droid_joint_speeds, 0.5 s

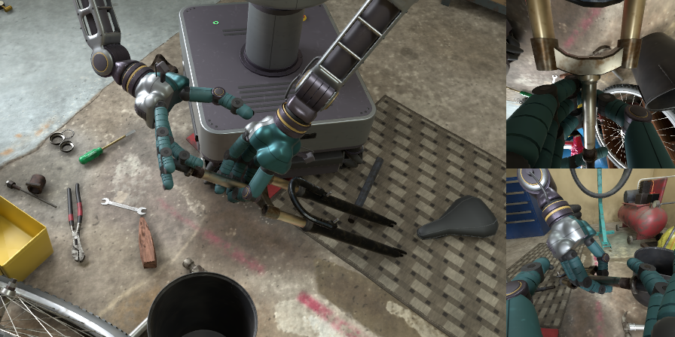R joints 106 110 42 81 0 45 -58, 470 -255 434, 72 68 -14, 67 -74 -8, 166, tips 0 -103 233, 37 161 209, 0 91 236, -37 163 208. L joints 2 105 6 77 139 8 33, 539 -220 299, 7 -51 -86, 99 -3 11, 0, tips 0 11 231, 37 -5 234, 0 -11 235, -37 -3 233. Torso joints 17. Camera 1372 -420 1402, -62 18 -76, 20 98 7

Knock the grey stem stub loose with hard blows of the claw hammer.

[-0.04, 0.01, 0.00, -0.04, 0.00, 0.01, 0.02, 0.13, 0.000, -0.016, -0.007, 0.000, 0.018, -0.014, 0.000, 0.042, -0.006, 0.000, 0.019, -0.016, 0.00, 0.00, 0.00, 0.00, 0.00, 0.00, 0.00, 1.00, 0.000, 0.000, 0.000, 0.000, 0.000, 0.000, 0.000, 0.000, 0.000, 0.000, 0.000, 0.000, 0.000]
